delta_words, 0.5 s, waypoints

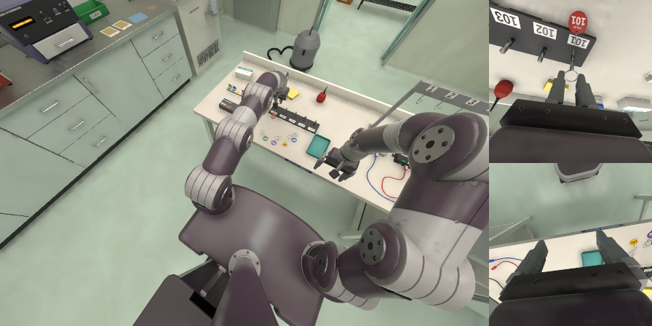R 344 616 259, 0 100 0, -85 0 53, 94. L 196 686 736, 18 91 37, -90 0 44, 24. Camera 763, 0 90 44, 100 0 0

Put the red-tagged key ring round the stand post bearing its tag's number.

R down 1 away 1 tipaway 0 L down 42 tipaway 0 close 2
